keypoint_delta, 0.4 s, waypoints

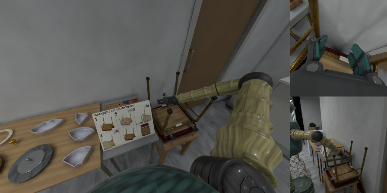R 181 732 793, -36 64 67, 88 -1 48, 73. Camera 1521, 0 65 76, 100 0 0

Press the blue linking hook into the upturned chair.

R394426468480516404411518458
